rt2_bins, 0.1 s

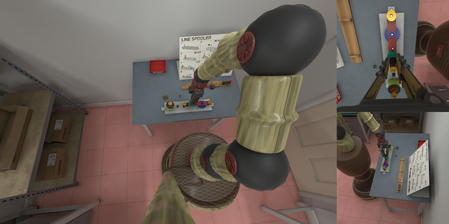R 415 11 102, 0 0 -100, -100 -5 0, 20. Camera 32 189 904, 36 -2 -93, -4 -100 0

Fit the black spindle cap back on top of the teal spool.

0 128 128 127 128 128 128 235
